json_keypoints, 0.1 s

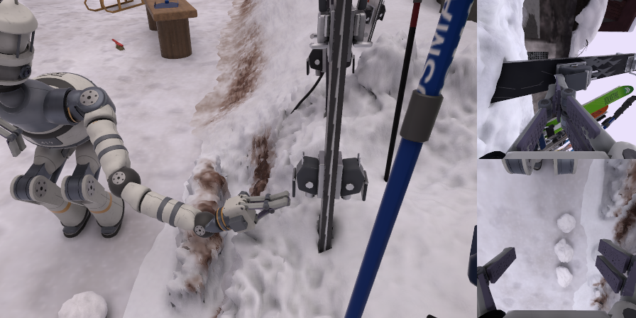R 402 62 651, 0 0 -100, 0 100 0, 120. L 489 795 564, 13 87 47, -8 -46 88, 0. Camera 1138 734 1122, -83 -5 -56, -4 100 -3
{"right": {"points": [401.4, 62.2, 770.9, 401.4, -8.4, 651.2, 401.6, 131.6, 650.6]}, "left": {"points": [473.4, 690.5, 507.1, 488.4, 790.4, 572.5, 490.1, 799.7, 554.9]}}

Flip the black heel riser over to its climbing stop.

{"right": {"points": [401.5, 62.3, 770.8, 401.5, -8.3, 651.2, 401.6, 131.7, 650.5]}, "left": {"points": [477.3, 714.2, 517.6, 492.9, 814.3, 582.7, 494.6, 823.6, 564.8]}}
